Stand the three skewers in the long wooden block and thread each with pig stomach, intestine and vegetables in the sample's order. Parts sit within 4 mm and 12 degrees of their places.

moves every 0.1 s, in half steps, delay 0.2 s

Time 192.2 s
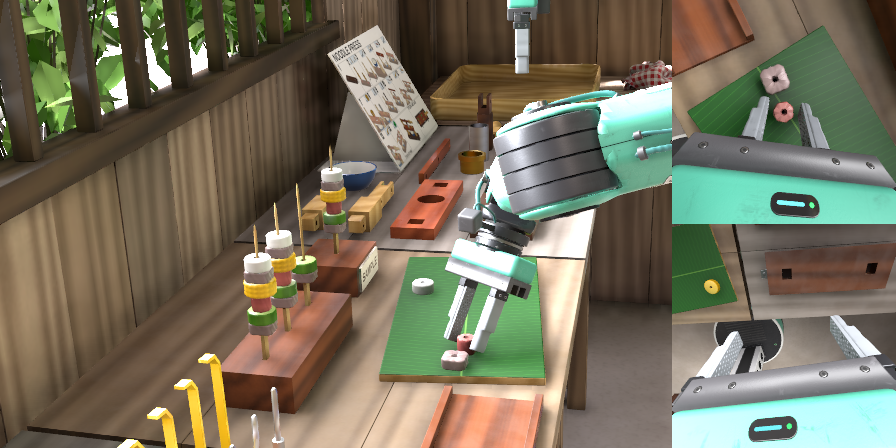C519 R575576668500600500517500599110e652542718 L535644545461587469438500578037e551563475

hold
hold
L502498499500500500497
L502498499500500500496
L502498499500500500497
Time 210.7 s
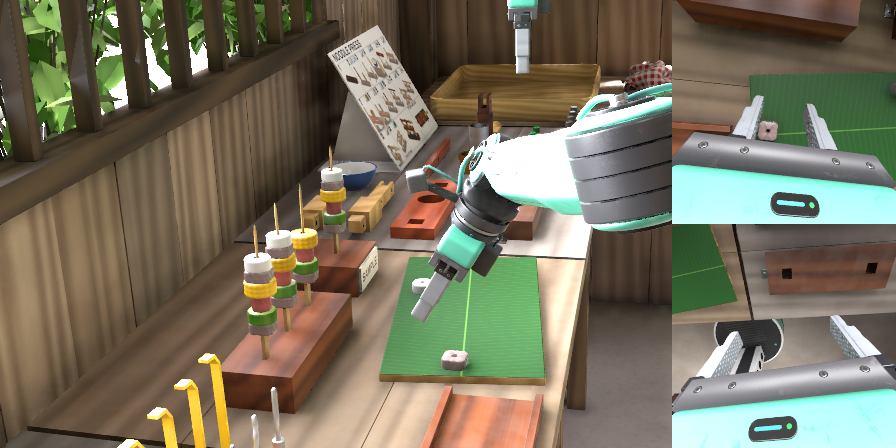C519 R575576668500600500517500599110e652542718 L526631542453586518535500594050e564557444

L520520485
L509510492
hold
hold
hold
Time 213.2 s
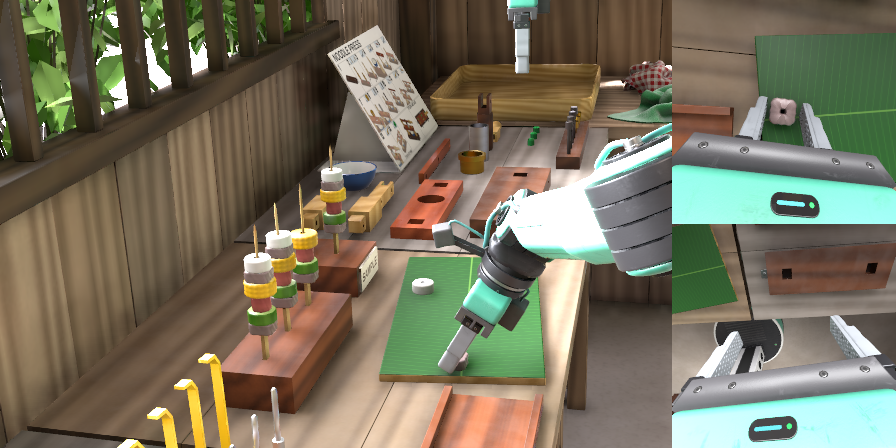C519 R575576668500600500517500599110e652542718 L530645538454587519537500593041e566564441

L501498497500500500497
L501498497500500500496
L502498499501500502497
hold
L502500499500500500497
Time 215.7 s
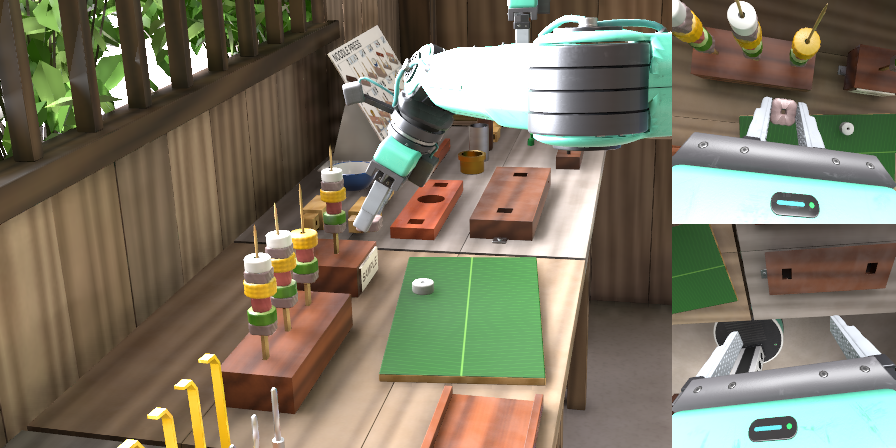C519 R575576668500600500517500599110e652542718 L501600562453587515531500595030e554541464

L453448531501496502500
L465464520
L478478509501498502500
L490490502
hold
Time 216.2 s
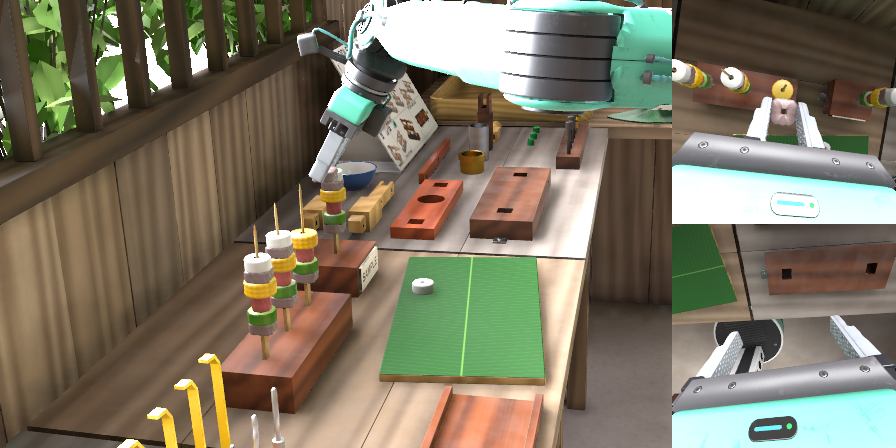C519 R575576668500600500517500599110e652542718 L490588569452587514528500596030e552537475

hold
hold
hold
hold
hold
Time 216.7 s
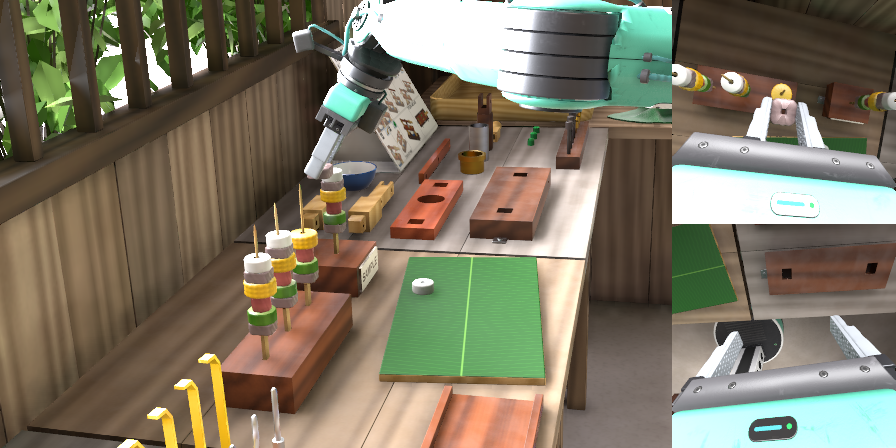C519 R575576668500600500517500599110e652542718 L489588570452586514528500596030e552537475

L503498497
hold
hold
hold
L496498500
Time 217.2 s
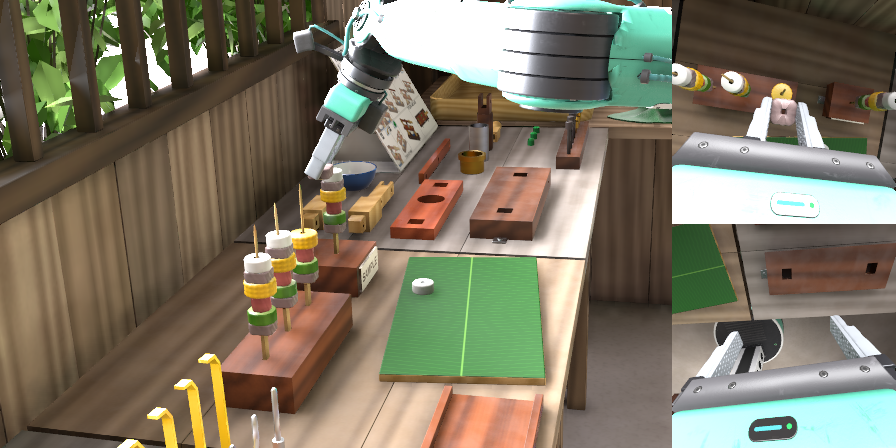C519 R575576668500600500517500599110e652542718 L490588569452586514528500596030e552537475

L487496501
L478498505
L470500506
L473504507
L480508504e495504519
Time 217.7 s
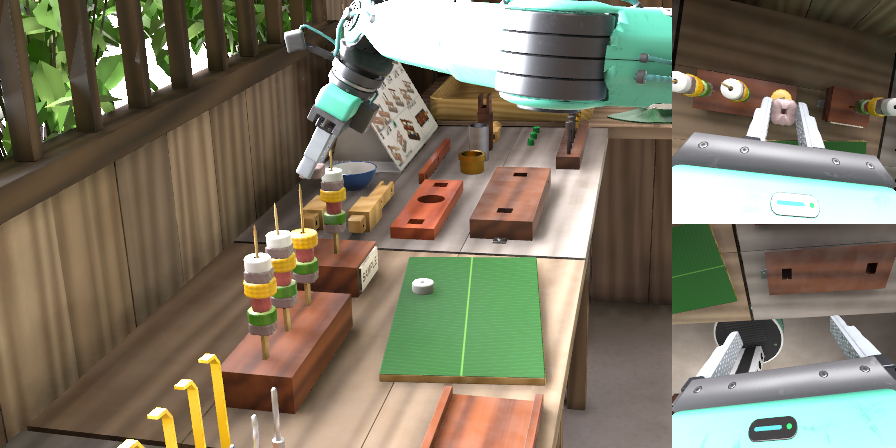C519 R575576668500600500517500599110e652542718 L485588571452587514528500596030e551538478

L491514499
L499518498
L503524497
L502530499
L501544497
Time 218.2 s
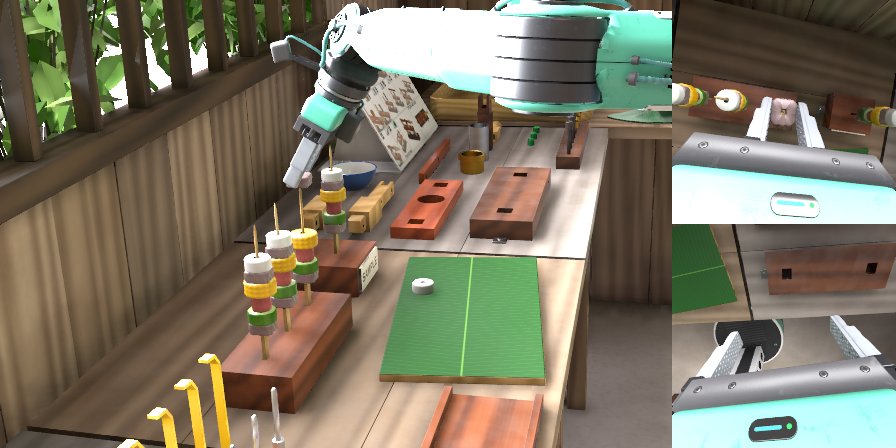C519 R575576668500600500517500599110e652542718 L482593571452586514528500596030e550539480

L503558497
L503558497
L502548499
L502530499
L504516498
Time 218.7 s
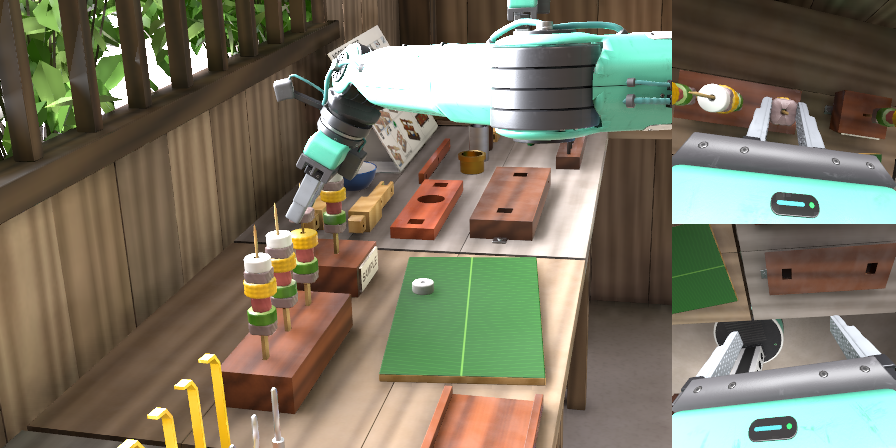C519 R575576668500600500517500599110e652542718 L482606571452586514528500596030e550547480

L503504497
hold
L501498497
hold
L502498499500500500514
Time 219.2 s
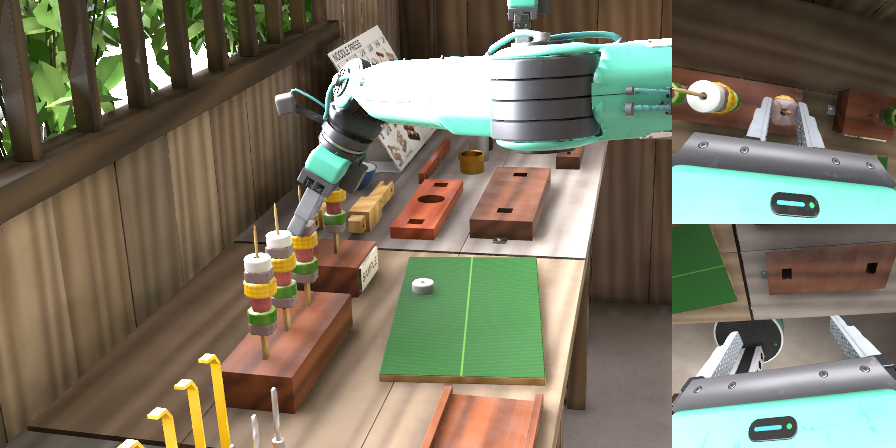C519 R575576668500600500517500599110e652542718 L482609571452586514528500596030e550548480

hold
hold
hold
L505498496
L518496492e502492490
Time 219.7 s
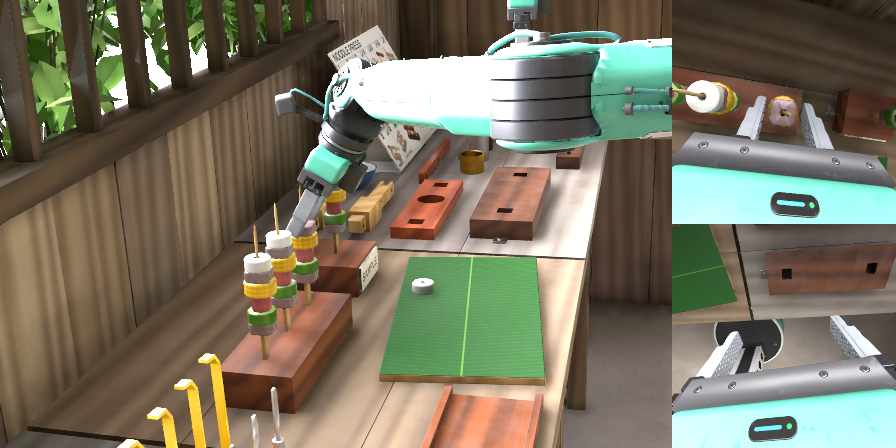C519 R575576668500600500517500599110e652542718 L482609572452586514528500596044e550548480

L534494488
L558494488
L577500491
L578516514
L570536537
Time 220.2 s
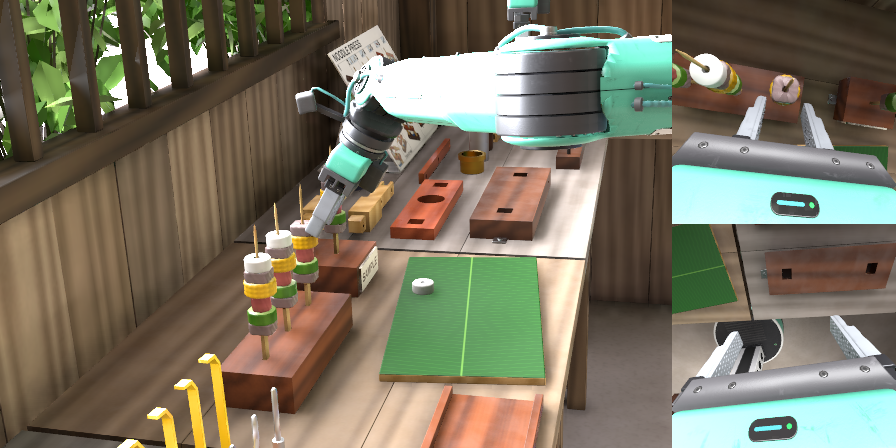C519 R575576668500600500517500599110e652542718 L493608570451586514528500596044e551546475

L566552557
L562556563e490526563
L563556566
L563554564
L562556563
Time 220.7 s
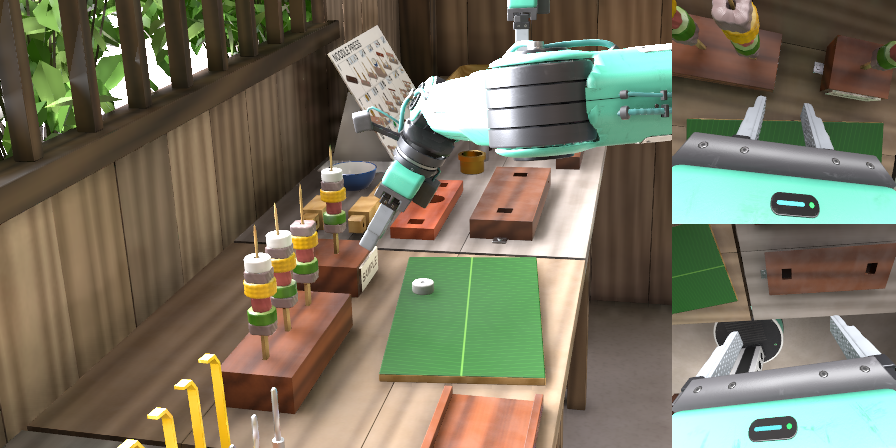C519 R575576669500600500517500599110e652542718 L510621584452586514528500596044e549552486

L557556561
L546548550
L536540537
L522526521
L513514510
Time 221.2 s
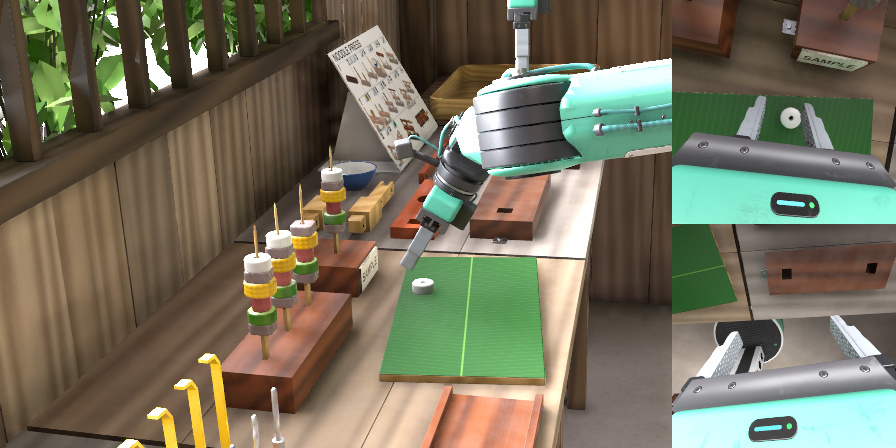C519 R575576668500600500517500599110e652542718 L523634599452586514528500596044e549561501

hold
L502500499
L501498497
hold
hold
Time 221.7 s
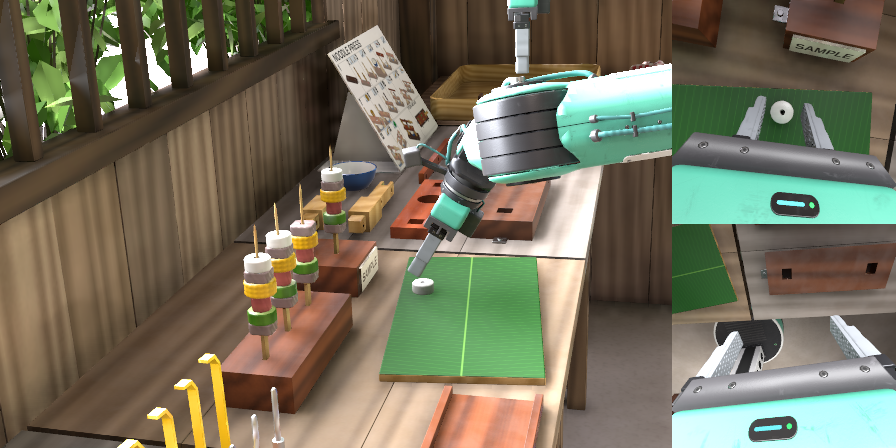C519 R575576668500600500517500599110e652542718 L524637600452586514528500596044e549563503

hold
hold
hold
hold
L502508499
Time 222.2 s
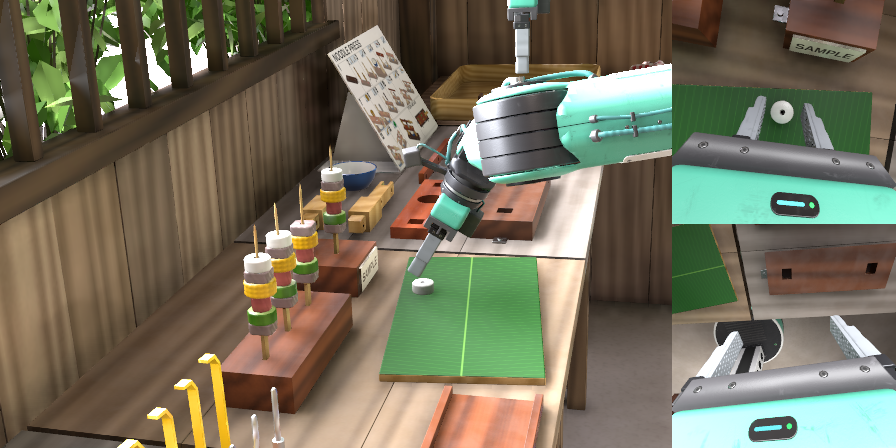C519 R575576668500600500517500599110e652542718 L524636600452586514528500596044e549563503

L502522499
L504532498
L504534498
L504524498
L501514497
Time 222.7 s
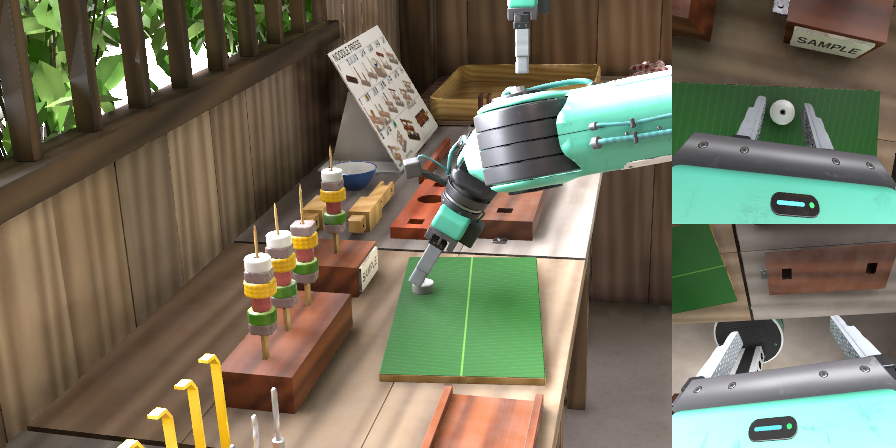C519 R575576668500600500517500599110e652542718 L525642601452586514528500596044e550566504

L501504497
hold
hold
hold
L502498499500500500497
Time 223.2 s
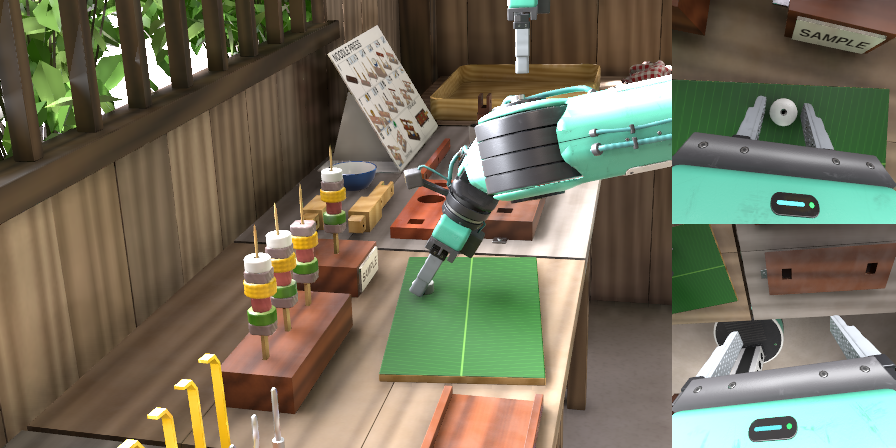C519 R575576668500600500517500599110e652542718 L525645600452586514528500596044e550567504

hold
L501498497500500500497
hold
L501498497500500500497
hold
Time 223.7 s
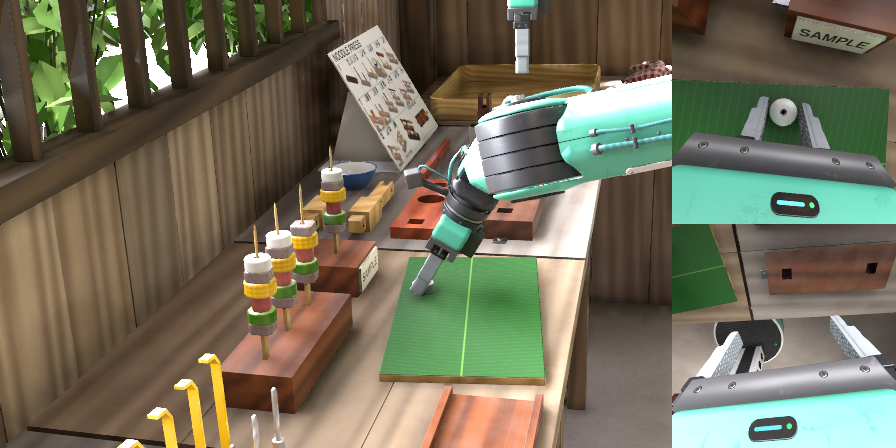C519 R575576668500600500517500599110e652542718 L525645600452587514528500596038e550567504

L502498499500500500497
hold
L502496499500500500497
hold
L501490497
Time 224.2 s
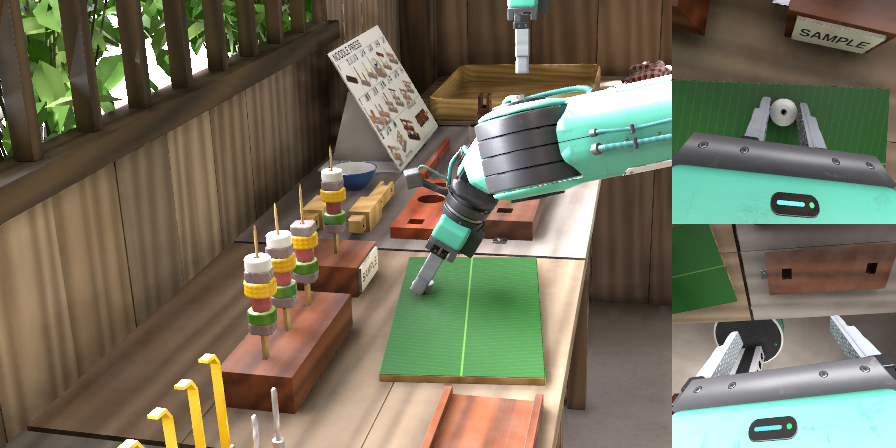C519 R575576668500600500517500599110e652542718 L525645601452587514528500596032e550567504

L501476497
L497452493
L490426487e493456483
L478414475e492442471
L464414461
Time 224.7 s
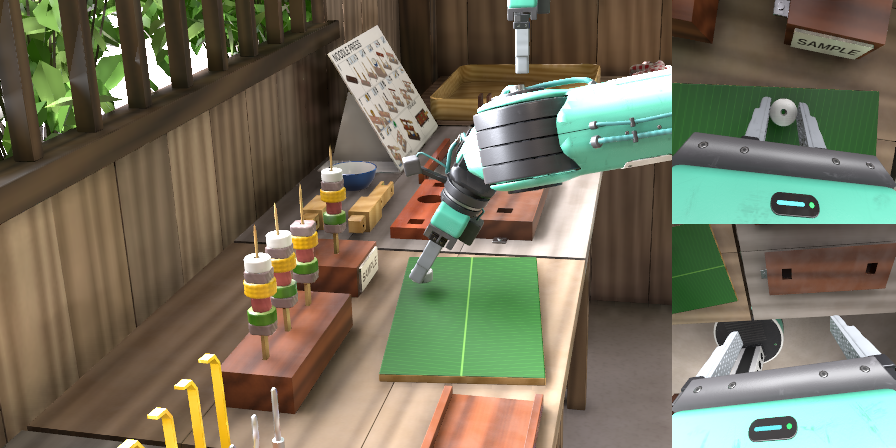C519 R575576668500600500517500599110e652542718 L524636599452587514528500596032e549562502

L453422451
L447424447
L448426444
L448426444
L448426446
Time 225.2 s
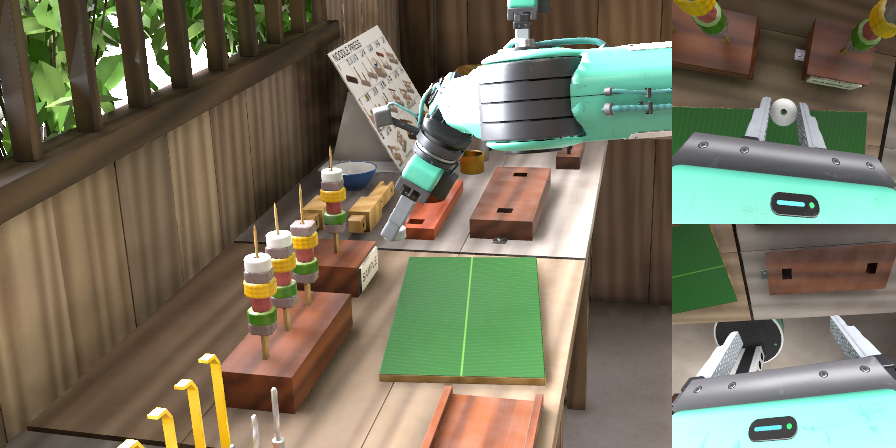C519 R575576668500600500517500599110e652542718 L511615587452587514528500596032e549549489

L446426445
L446426445
L447428447
L451434456
L456448469e504480489
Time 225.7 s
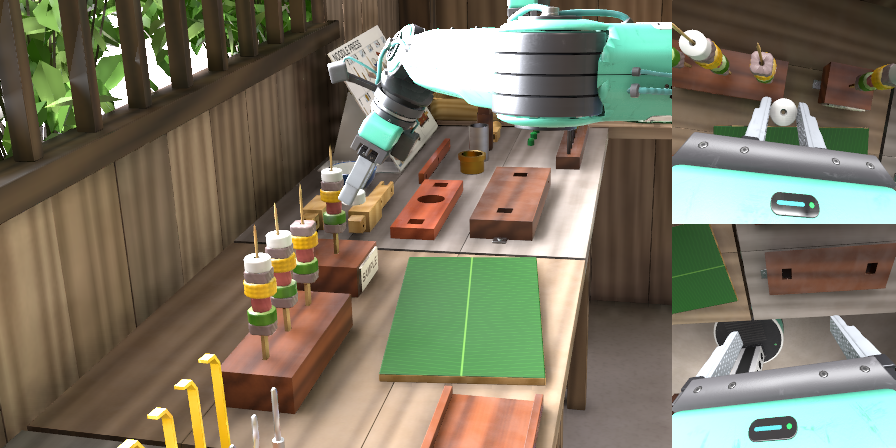C519 R575576668500600500517500599110e652542718 L497596574452587514528500596032e551540477

L466464482e502486499
L478480494e501490506
L488490498
hold
hold
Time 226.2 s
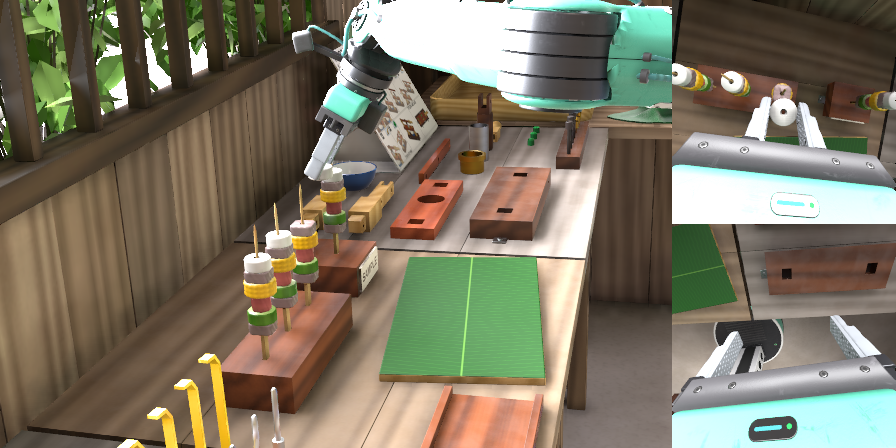C519 R575576668500600500517500599110e652542718 L489588570452587514528500596032e551536476

hold
hold
hold
L503500497
hold
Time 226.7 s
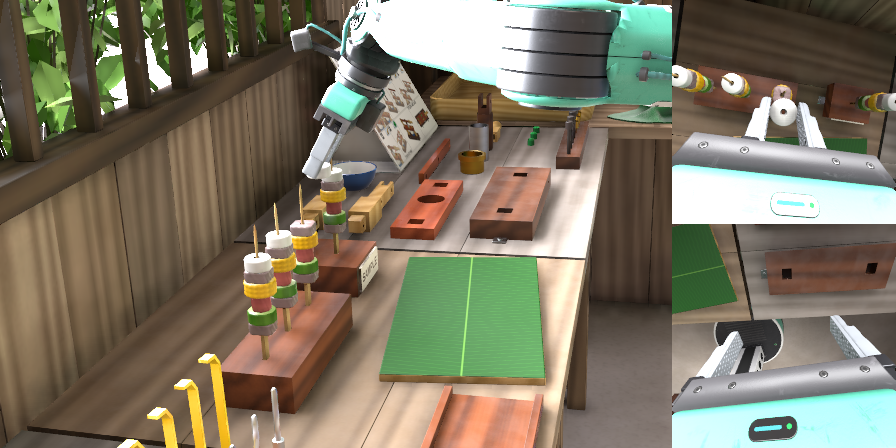C519 R575576668500600500517500599110e652542718 L489588570452587514528500596032e551536476

hold
hold
L496498500
L487498501
L478498505
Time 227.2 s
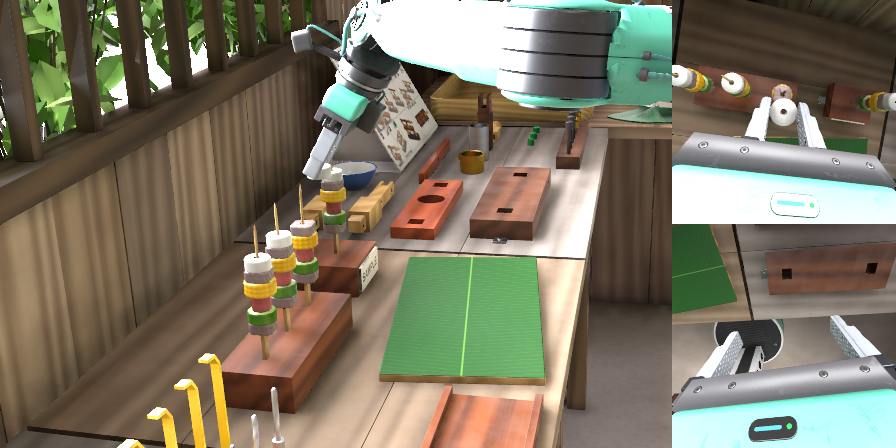C519 R575576668500600500517500599110e652542718 L489588569452587514528500596032e551537476

L473500507
L477504508
L482508503
L492512501
L499516498
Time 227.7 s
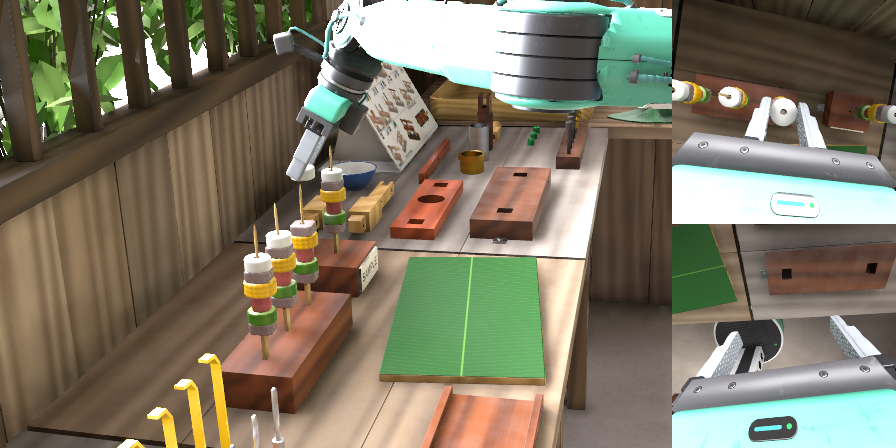C519 R575576668500600500517500599110e652542718 L482589571452587514528500596032e550538480

L503520497
L503524497
L502536499
L502546499
L501546497
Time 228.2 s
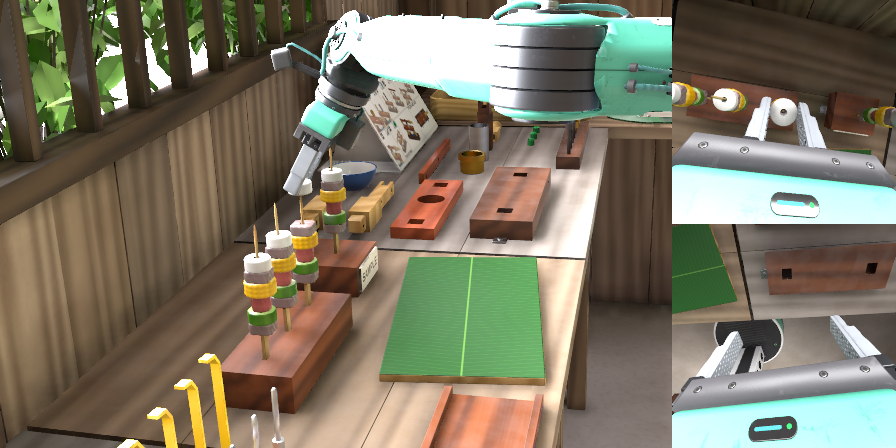C519 R575576668500600500517500599110e652542718 L482596572452587514528500596032e550542480

L503538497
L503524497
L504512498
L502502499
hold
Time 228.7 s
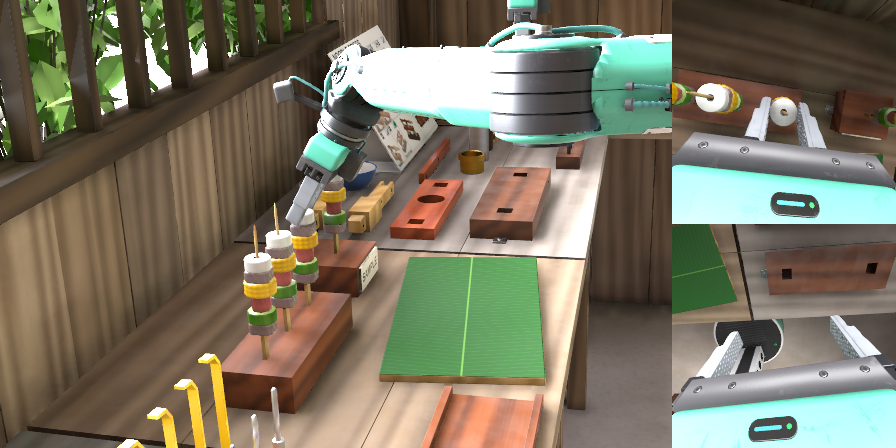C519 R575576668500600500517500599110e652542718 L482605571452587514528500596032e550546480

L501498497
hold
L503498497502500499522
hold
L501498497
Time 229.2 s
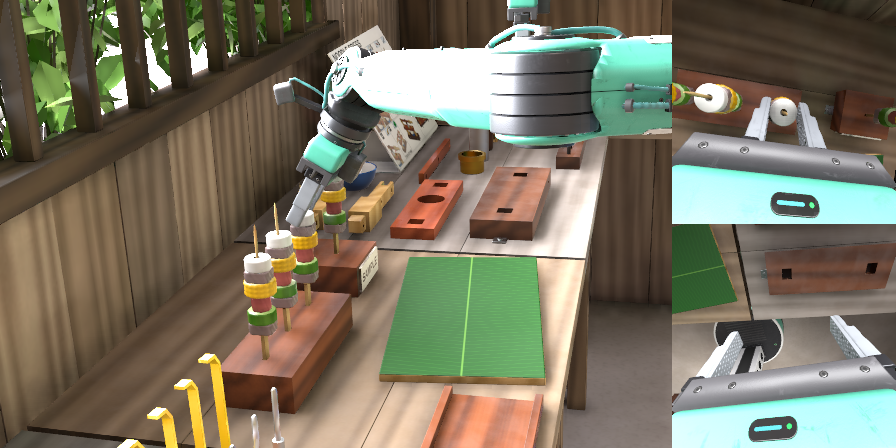C519 R575576668500600500517500599110e652542718 L482605572452587514528500596034e550547480

hold
L504496498
L513486494e501486497
L526470489
L546446485
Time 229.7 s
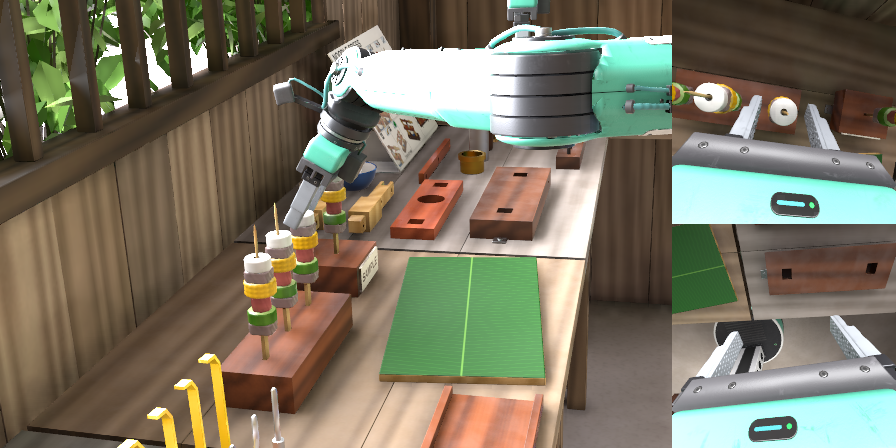C519 R575576668500600500517500599110e652542718 L483604571452587514528500596054e550546480

L559434479
L557434480
L548448484
L531466491
L517480493
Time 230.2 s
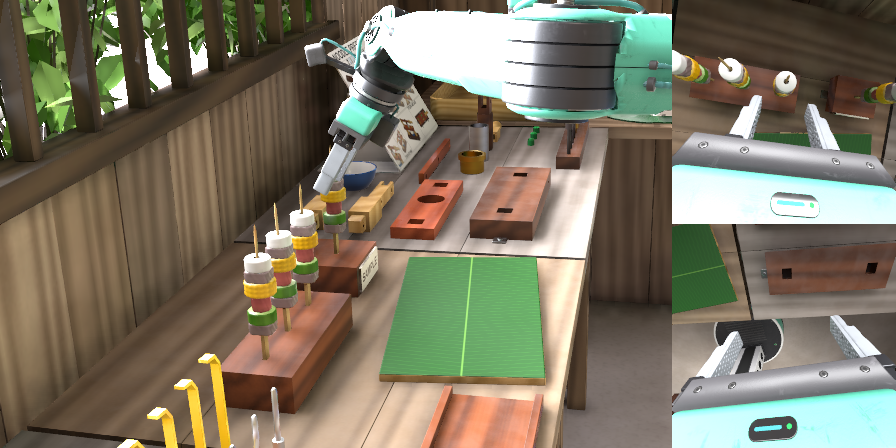C519 R575576668500600500517500599110e652542718 L495590568452586515528500596054e552537471

hold
L503496497
hold
hold
L498506486500500500497
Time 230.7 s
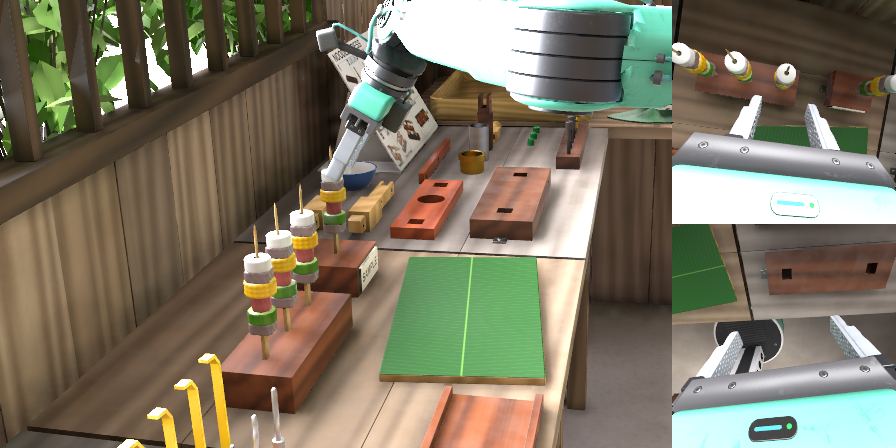C519 R575576668500600500517500599110e652542718 L497588567452587514528500596054e553536470

L492514471
L482528447
L474540430
L468548425e515522450
L464546433
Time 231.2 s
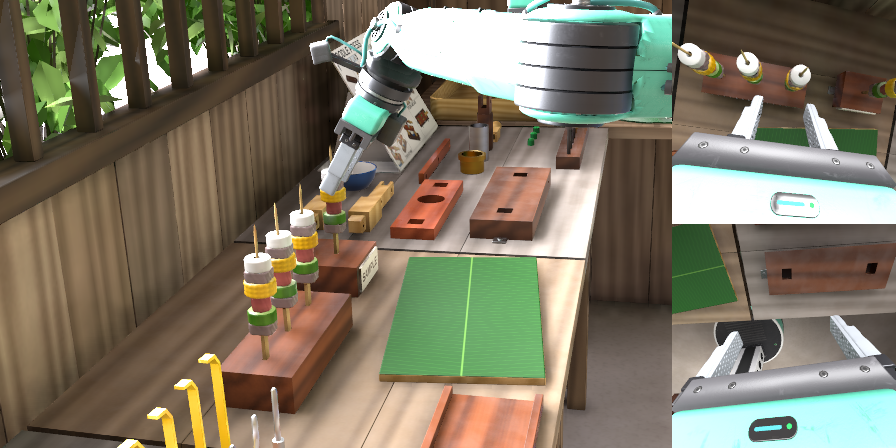C519 R575576668500600500517500599110e652542718 L494593558452587514528500596051e555540463

L458538459501502502497
L457534486
L458526503498500501500
L460516508
L467508510
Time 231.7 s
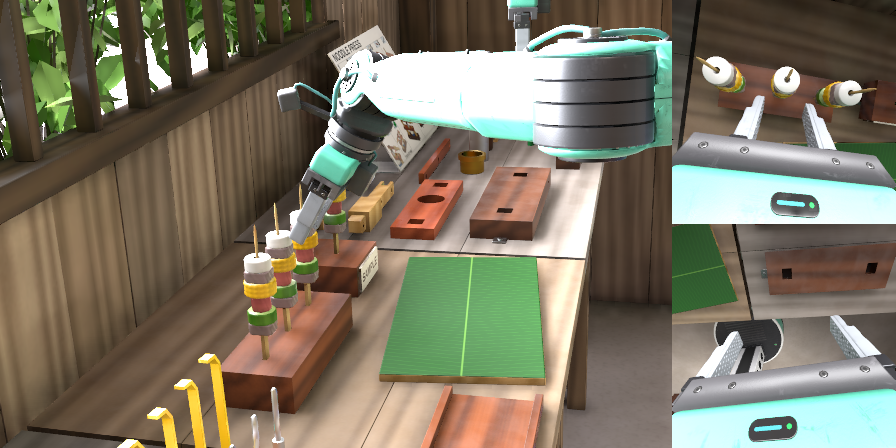C519 R575576668500600500517500599110e652542718 L483604549452587515529500596048e555545460

L471502508
L478496505
L486496504
L494496501
hold
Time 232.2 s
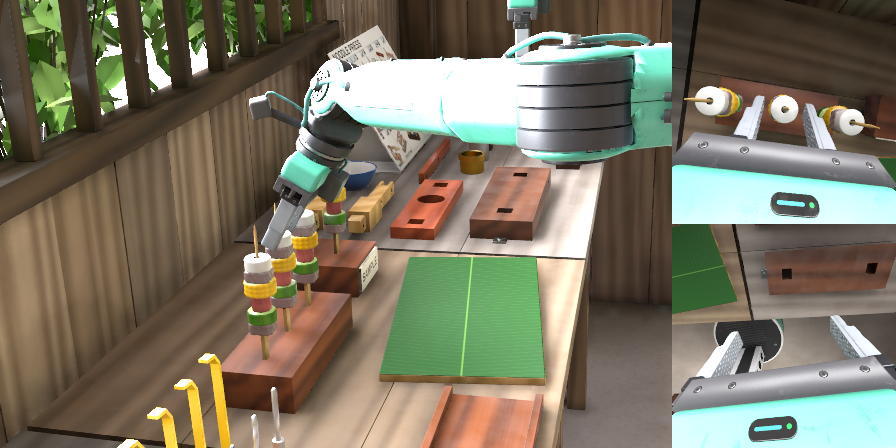C519 R575576668500600500517500599110e652542718 L475605551452587514529500596048e553546466

L501498497
hold
L501498497500500500497
L501498497500500500496
L504498498500500500497
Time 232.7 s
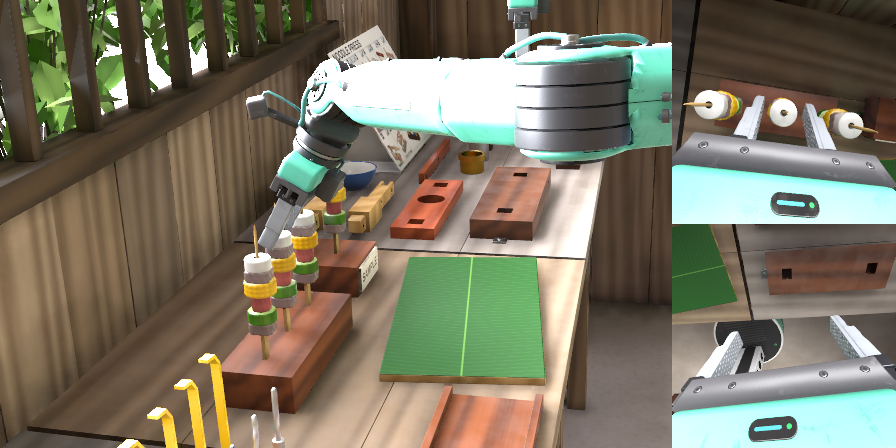C519 R575576668500600500517500599110e652542718 L475605551452587514529500596045e553547466

L504498498
L501498497503500501497
hold
L501498497500500500497
hold
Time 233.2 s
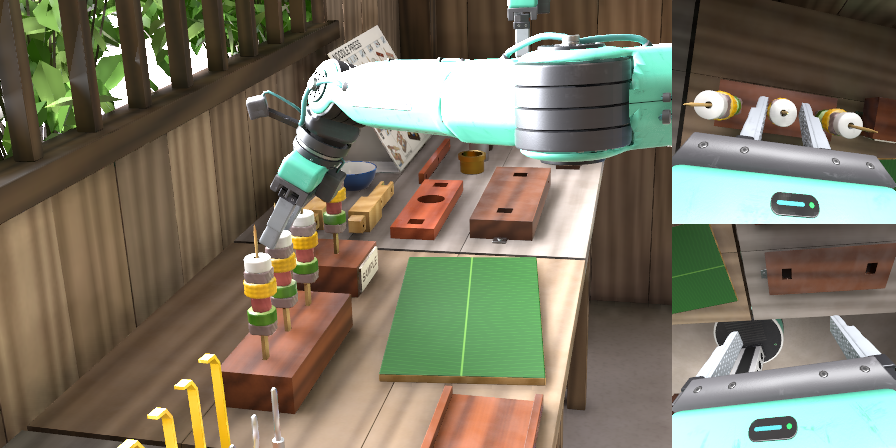C519 R575576668500600500517500599110e652542718 L475605551452586515529500596039e553547466

L504498498500500500497
hold
L501498497500500500497
hold
L502498499
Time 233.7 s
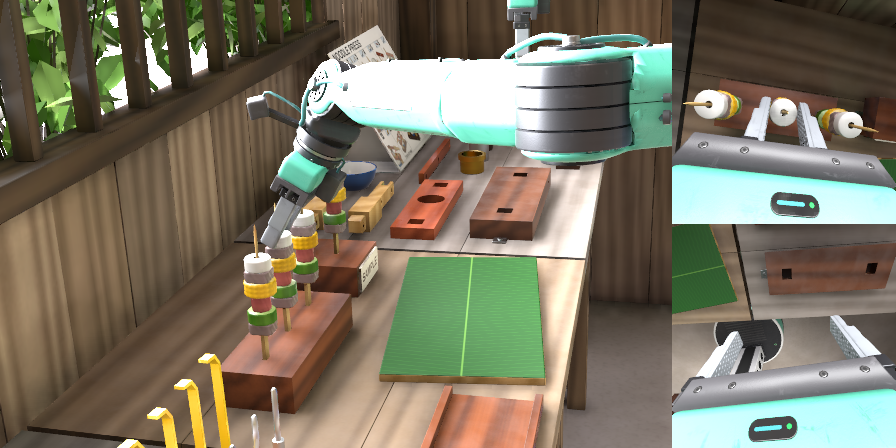C519 R575576668500600500517500599110e652542718 L475605551452587514529500596032e553547466

L504498498
L506498498
L505498496
hold
hold
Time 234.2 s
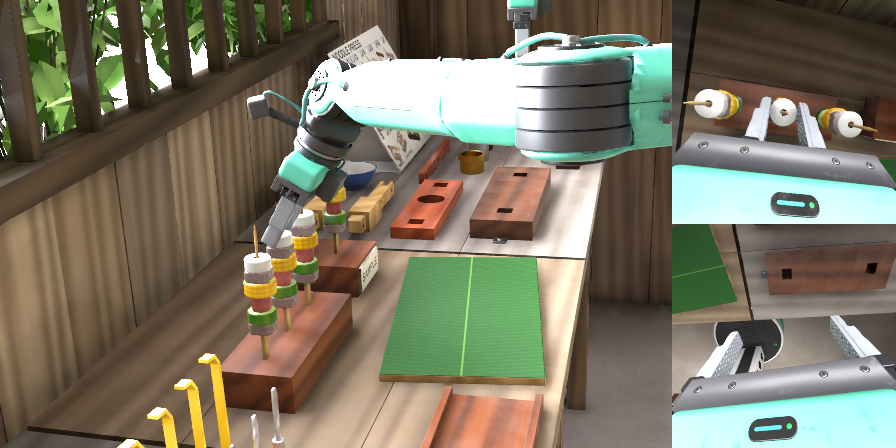C519 R575576668500600500517500599110e652542718 L475605551452587514529500596032e553547466

hold
L502498499500500500522
hold
hold
hold
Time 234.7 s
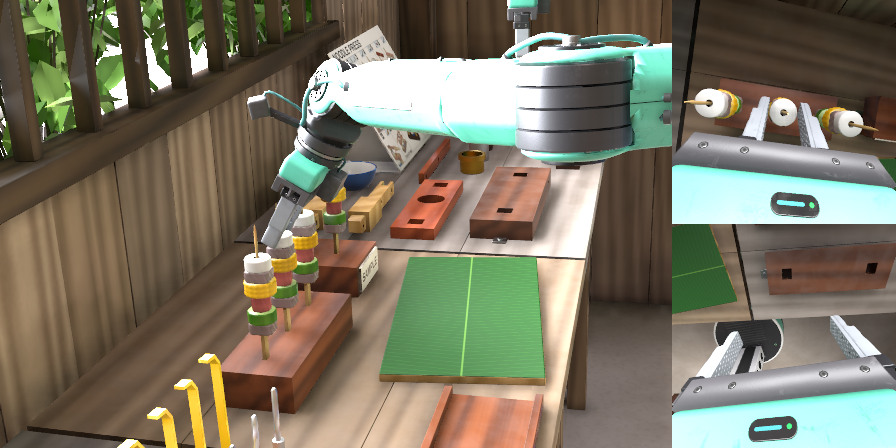C519 R575576668500600500517500599110e652542718 L475605551452587514529500596054e553547466

L509492496
L518480492
L536460487
L553438482e516464462
L561432480
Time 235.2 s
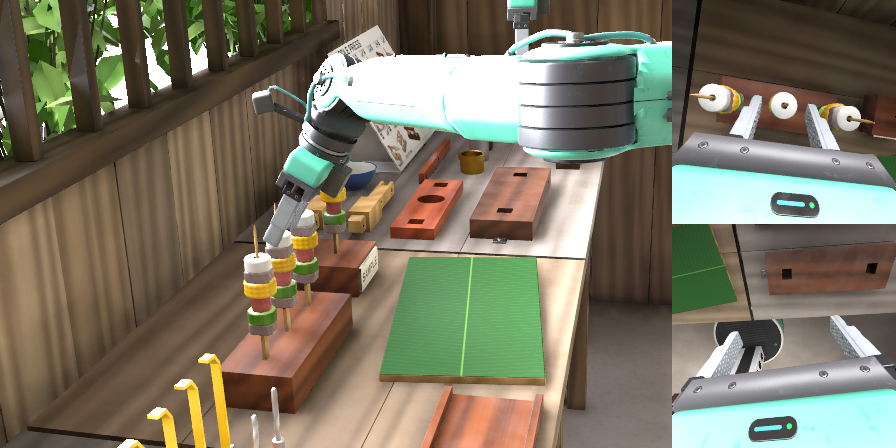C519 R575576668500600500517500599110e652542718 L479601550452587514529500596054e554545463

L554438483
L538458488
L522474491
L513488494
hold
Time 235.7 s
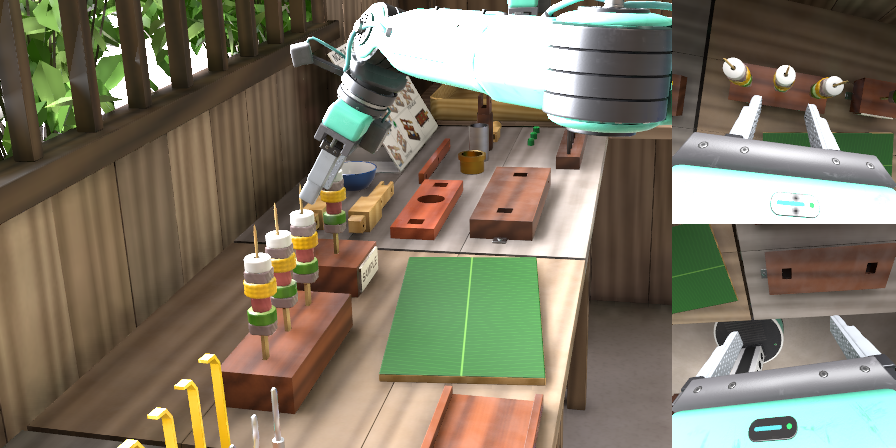C519 R575576668500600500517500599110e652542718 L490588547452586514529500596054e558537455

hold
hold
L500512500500500500497
L498530501500500500496
L492554501
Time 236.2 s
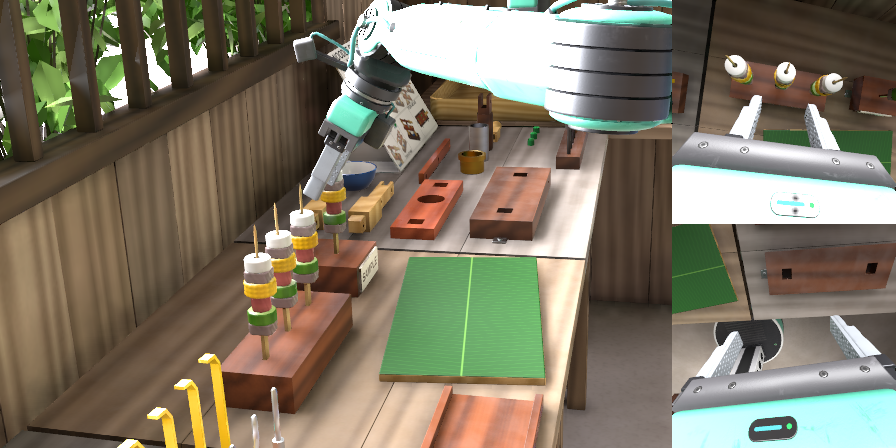C519 R575576668500600500517500599110e652542718 L491588547452587514529500596051e558538455

L484564503
L471560508
L462544512e487520530
L461526510501498502500
L465514509
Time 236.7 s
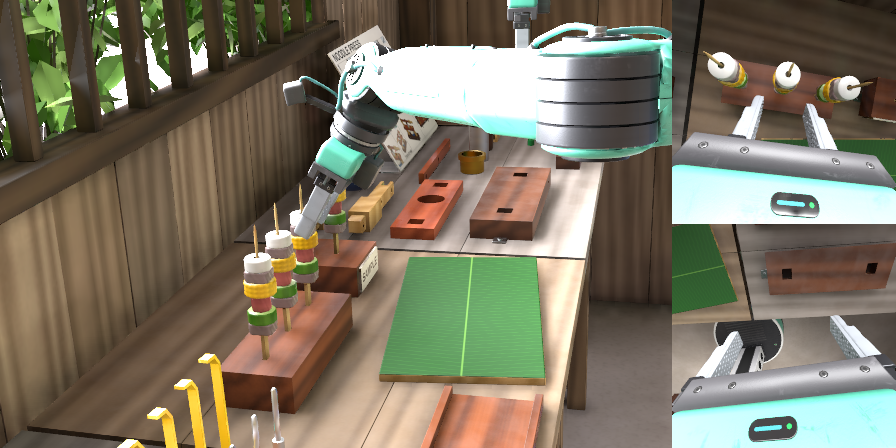C519 R575576668500600500517500599110e652542718 L484603549452587514529500596050e556545459

L466508508
L471500508
L478496505
L486496504
L494498501
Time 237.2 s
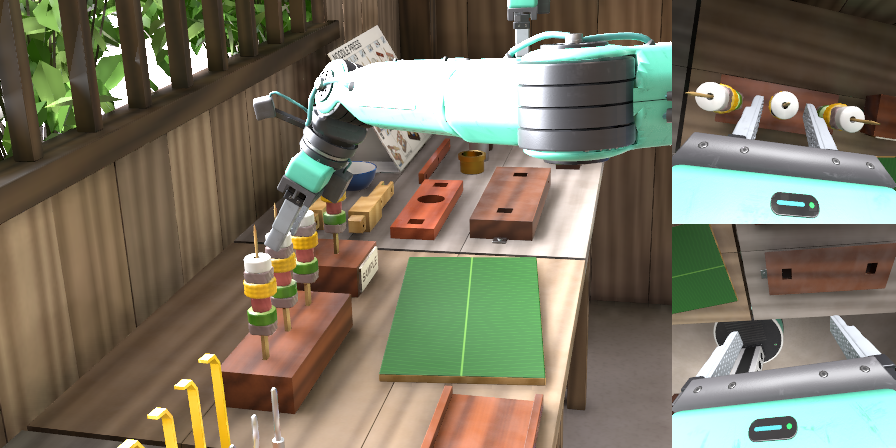C519 R575576668500600500517500599110e652542718 L476605551452587514528500596050e553546465

hold
hold
hold
L502498499500500500497
L502498499500500500496
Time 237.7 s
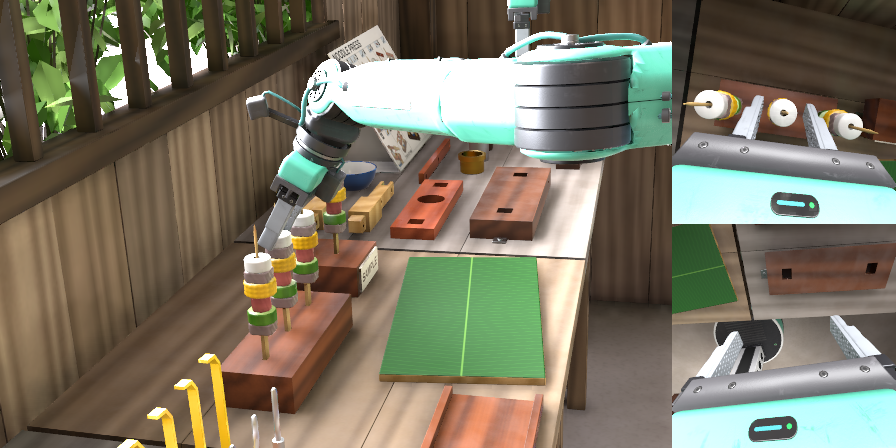C519 R575576668500600500517500599110e652542718 L475605551452586514528500596050e553546466

L504498498500500500497
L503498497
L501498497500500500497
L501498497
L502498499500500500497
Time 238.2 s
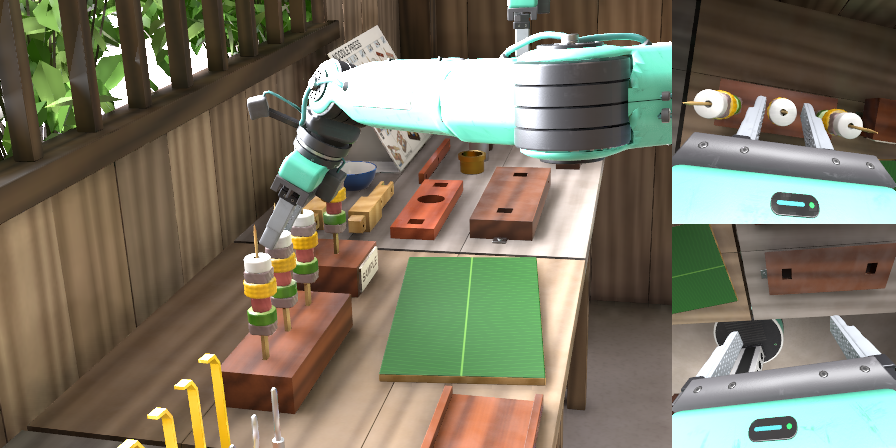C519 R575576668500600500517500599110e652542718 L475605551452587514528500596041e553546466

hold
L501498497502500499497
hold
L503498497500500500497
hold
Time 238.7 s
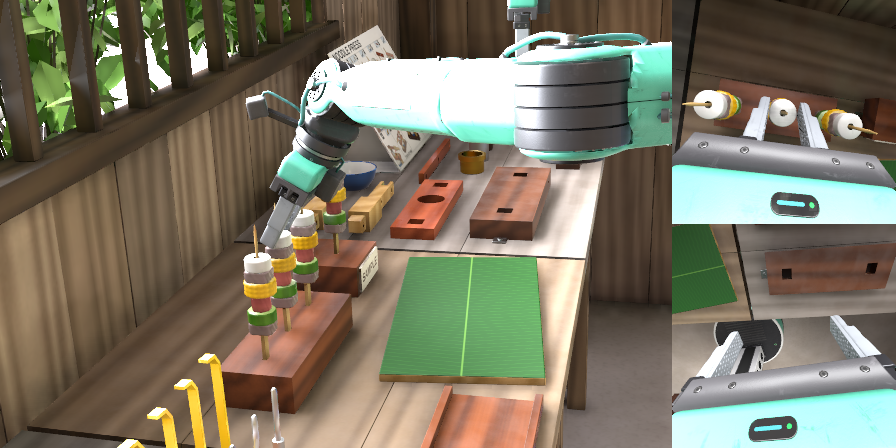C519 R575576668500600500517500599110e652542718 L475605551452587514528500596035e553547466

L502498499500500500497
hold
L503498497
L505498496
L507498497
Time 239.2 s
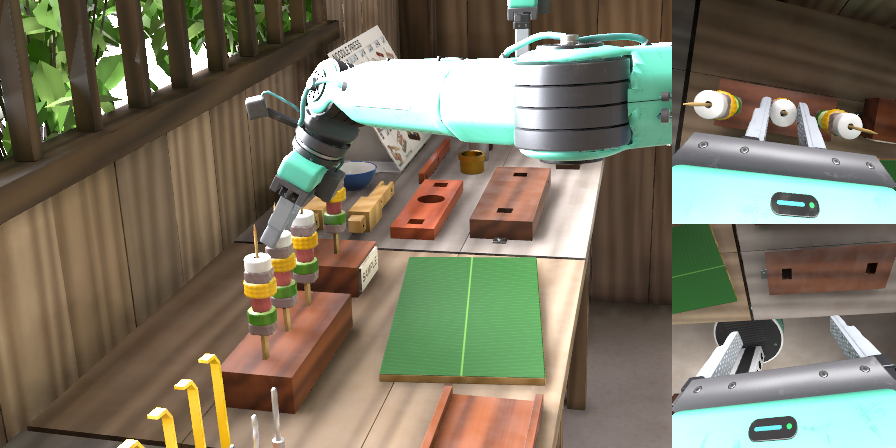C519 R575576668500600500517500599110e652542718 L475605551452587514528500596032e553547466

L507498497
L507498497
hold
hold
hold
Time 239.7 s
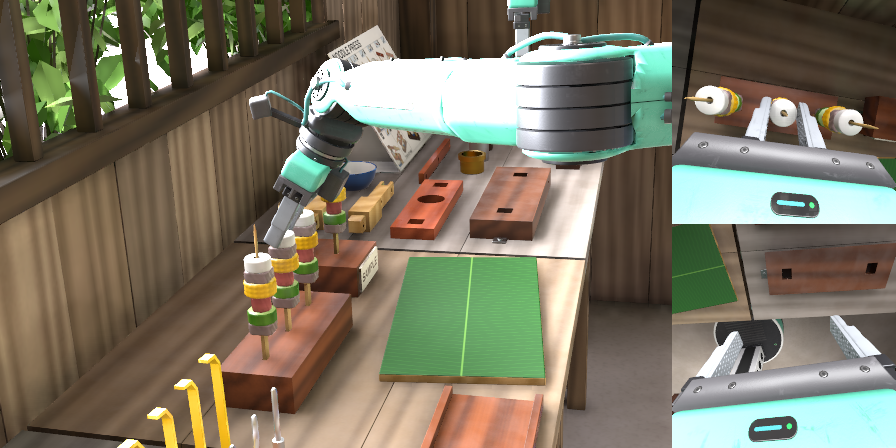C519 R575576668500600500517500599110e652542718 L476605551452587514528500596032e553546465

L502500499500500500522
hold
hold
hold
L508490494
